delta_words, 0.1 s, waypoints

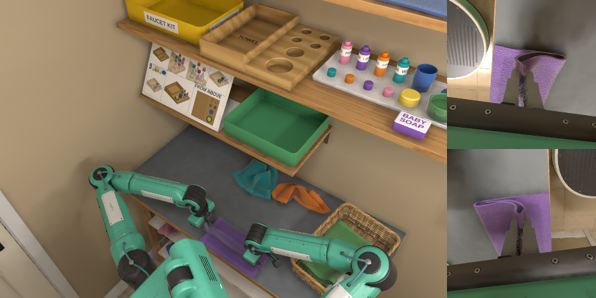R 76 1285 688, 0 99 17, -60 14 -79, 5. L -108 1286 832, 16 98 5, 60 -14 79, 7. Base. Camera 1362, -3 71 70, 100 4 0

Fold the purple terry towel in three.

R left 14 down 39 near 18 tipnear 3 tipleft 1 close 5 L left 14 down 40 near 17 tipnear 1 tipleft 3 close 3 B500500500
